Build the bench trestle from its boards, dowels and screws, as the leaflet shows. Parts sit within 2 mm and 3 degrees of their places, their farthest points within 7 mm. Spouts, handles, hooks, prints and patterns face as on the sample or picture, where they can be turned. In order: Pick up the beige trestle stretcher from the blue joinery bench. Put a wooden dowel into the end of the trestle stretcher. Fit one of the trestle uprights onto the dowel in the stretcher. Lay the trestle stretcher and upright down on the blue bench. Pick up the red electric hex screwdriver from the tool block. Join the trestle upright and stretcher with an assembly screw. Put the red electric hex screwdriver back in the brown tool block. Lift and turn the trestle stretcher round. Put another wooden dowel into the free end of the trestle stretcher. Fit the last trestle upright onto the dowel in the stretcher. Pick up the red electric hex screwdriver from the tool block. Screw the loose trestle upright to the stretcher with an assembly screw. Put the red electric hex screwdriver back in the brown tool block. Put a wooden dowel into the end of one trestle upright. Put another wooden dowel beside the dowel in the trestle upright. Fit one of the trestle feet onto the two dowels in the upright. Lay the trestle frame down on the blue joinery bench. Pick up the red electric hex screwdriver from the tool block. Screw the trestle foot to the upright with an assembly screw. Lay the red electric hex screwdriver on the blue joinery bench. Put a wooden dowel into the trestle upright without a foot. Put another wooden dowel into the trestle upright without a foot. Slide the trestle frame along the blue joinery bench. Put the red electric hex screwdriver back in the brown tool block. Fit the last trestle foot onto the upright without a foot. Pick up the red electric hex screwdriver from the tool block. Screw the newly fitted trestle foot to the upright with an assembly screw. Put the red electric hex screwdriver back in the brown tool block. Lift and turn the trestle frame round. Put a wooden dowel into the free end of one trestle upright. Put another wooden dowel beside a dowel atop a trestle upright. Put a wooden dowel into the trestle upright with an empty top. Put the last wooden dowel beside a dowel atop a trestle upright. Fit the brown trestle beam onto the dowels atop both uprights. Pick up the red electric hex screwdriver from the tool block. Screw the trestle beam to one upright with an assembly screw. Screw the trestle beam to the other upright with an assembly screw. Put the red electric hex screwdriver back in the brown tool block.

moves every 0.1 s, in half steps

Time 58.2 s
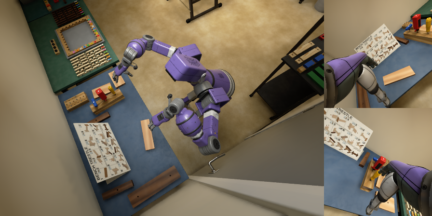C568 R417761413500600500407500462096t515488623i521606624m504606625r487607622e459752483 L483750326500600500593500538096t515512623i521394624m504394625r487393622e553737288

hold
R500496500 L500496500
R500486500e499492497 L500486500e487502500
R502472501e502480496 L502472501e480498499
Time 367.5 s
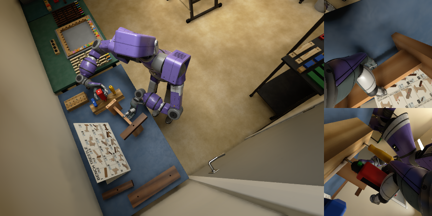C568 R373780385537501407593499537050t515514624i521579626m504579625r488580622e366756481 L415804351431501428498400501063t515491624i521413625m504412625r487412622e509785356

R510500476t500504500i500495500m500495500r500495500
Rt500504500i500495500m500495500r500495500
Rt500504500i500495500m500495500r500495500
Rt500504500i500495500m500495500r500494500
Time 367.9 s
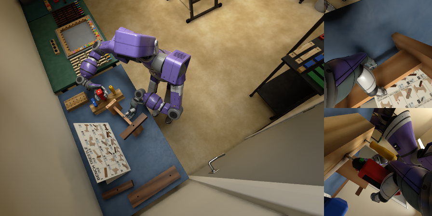C568 R374780383537501407593499537039t515519624i521573626m504573625r488574622e366757479 L415804351430500428498400501063t515491624i521413625m504412625r487412622e509785356

Rt500504500i500495500m500495500r500494500 Lt501452485
Rt500504500i500494500m500495500r500494500
Rt500504500i500494500m500495500r500494500
Rt500504500i500494500m500495500r500494500
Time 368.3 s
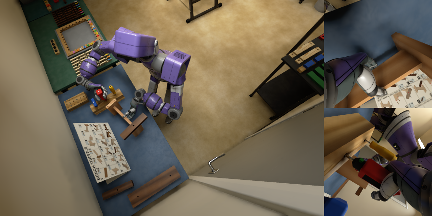C568 R374780383537501407593500537028t515523624i521566626m504567625r488566622e366757479 L415804351430501428499400501063t515491624i521413625m504412625r487412622e509785356

Rt500504500i500494500m500495500r500494500
Rt500504500i500494500m500495500r500494500
Rt500505500i500494500m500495500r500494500
Rt499500500i500499500m500495500r500494499
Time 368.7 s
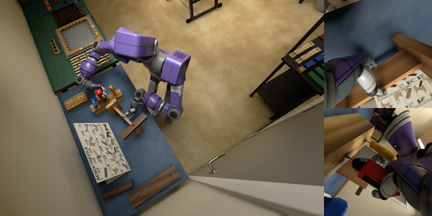C568 R374780383537501407593499537019t515527624i521561626m504561625r488559622e366757479 L415804351430501428499400501063t515491624i521413625m504412625r487412622e509785356

Rt500499500m500495500r500494499
Rm500495500r500494500
Rm500495500
Rm500495500r500501500
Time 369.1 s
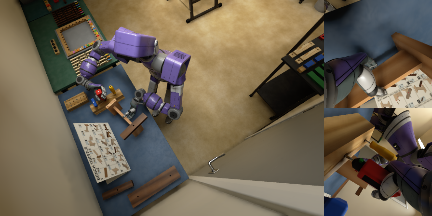C568 R374780383537501407593500537018t515525625i521561626m504555625r488554622e366757479 L415804351430501428499400501063t515491624i521413625m504412625r487412622e509785356

Rt500505499i500497499m500500499r500499499
Rt501512498i500493498m500499499r500498499
Rt501518496i499490497m500498498
Rt501519495i499489496m500496498r500497499
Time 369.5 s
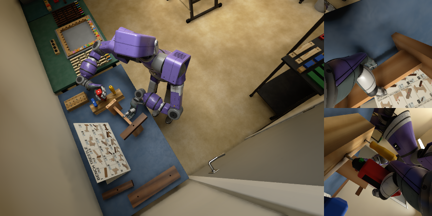C568 R374780383537501407593500537010t515530624i521559625m504552624r487554622e366757479 L415804351430501428499400501063t515491624i521413625m504412625r487412622e509785356

R500498500t501516495r501496498
R500480500r501495498
R500454500i500492498
R502432501r500497499
